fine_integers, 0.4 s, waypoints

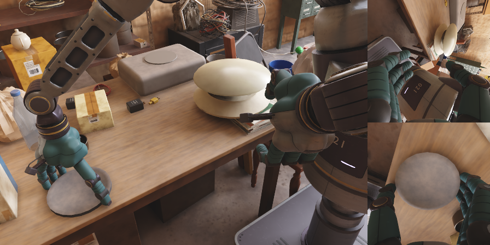R 823 -478 27, 0 0 -100, 50 -87 0, 202, tips 0 -122 231, 37 107 235, 0 114 234, -37 109 235. L 357 -91 319, -38 -67 -64, -31 -56 77, 109, tips 0 70 232, 37 -67 234, 0 -68 234, -37 -68 234. Camera 847 292 749, -41 -70 -58, -84 54 -5
82284,-47784,2715,30317,8104,8,20170,0,-12196,23127,3685,10724,23502,0,11358,23397,-3685,10892,23457,35710,-9140,31926,22094,-5804,-2745,10917,0,6975,23163,3685,-6745,23438,0,-6772,23447,-3685,-6755,23443

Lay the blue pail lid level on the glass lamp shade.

82322,-47852,2752,30399,7895,100,18942,0,-10949,23556,3685,10127,23585,0,10774,23662,-3685,10088,23632,35693,-9152,31946,22098,-5802,-2747,10994,0,7029,23165,3685,-6743,23438,0,-6770,23448,-3685,-6754,23444
